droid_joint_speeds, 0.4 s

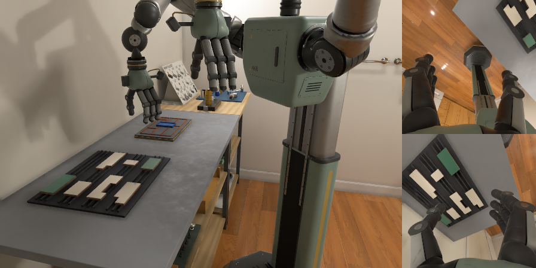R joints 128 19 -127 101 -60 32 55, 529 -115 261, -2 0 -100, -39 92 1, 89, tips 0 -57 145, 23 49 147, 0 49 147, -23 49 147. L joints 156 33 -129 115 -72 48 -109, 442 201 423, 0 0 -100, 0 -100 0, 126, tips 0 76 145, 23 -74 147, 0 -74 147, -23 -74 147. Torso joints 818. Base. Camera 742 821 537, -39 -85 -35, -91 41 0

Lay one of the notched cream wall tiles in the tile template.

[-0.63, -0.37, -0.02, -0.70, 0.08, -0.20, -0.92, 0.47, 0.000, 0.025, 0.000, 0.000, -0.012, 0.000, 0.000, -0.012, 0.000, 0.000, -0.012, 0.000, 0.01, 0.00, 0.00, 0.00, 0.00, 0.00, 0.00, 0.00, 0.000, 0.000, 0.000, 0.000, 0.000, 0.000, 0.000, 0.000, 0.000, 0.000, 0.000, 0.000, -0.001, 0.000, 0.000, 0.000]
